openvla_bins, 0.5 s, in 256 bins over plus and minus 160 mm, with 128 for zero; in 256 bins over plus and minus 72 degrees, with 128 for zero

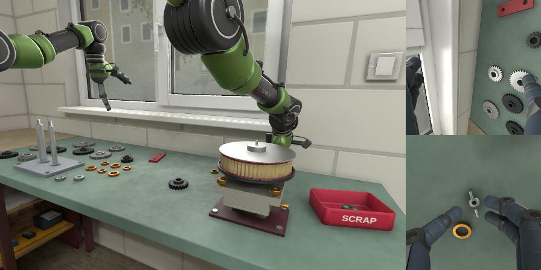R 244 129 711, -1 98 21, -41 18 -89, 28, tips 0 -23 145, 12 22 147, -12 22 147. L -348 -169 900, 27 58 77, -33 80 -49, 126, tips 0 75 145, 12 -74 147, -12 -74 147. Base. Camera 315, 2 -98 -21

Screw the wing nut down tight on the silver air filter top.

128 145 133 129 111 125 58 128 128 128 128 128 128 128 128 128 128 128 128 128 128 128 255 128 128 128 128 128 128 128 128 128 128 128 128
